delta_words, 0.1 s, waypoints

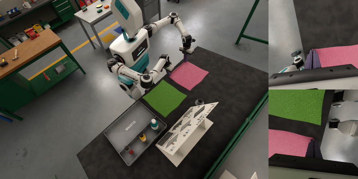R 133 1029 877, 17 98 11, -66 3 75, 2. L 321 1031 1038, 3 100 -1, 66 -3 -75, 3. Base. Camera 1044, -17 80 58, 98 21 0

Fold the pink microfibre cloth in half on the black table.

R right 10 up 37 near 13 tipaway 1 tipleft 1 close 2 L right 10 up 38 near 11 tipaway 1 tipleft 1 close 3 B500500500
